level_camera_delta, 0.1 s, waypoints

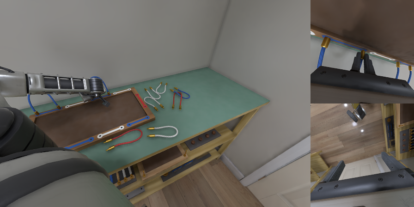R 387 246 -40, 0 100 0, -34 0 94, 110. L -364 409 525, -53 67 52, -70 0 -71, 11. Base. Head 35 41. Camera 1300, 0 66 75, 100 0 0

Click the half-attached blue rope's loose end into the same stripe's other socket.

R500500501500499499500 L499504499498500498489 E498500
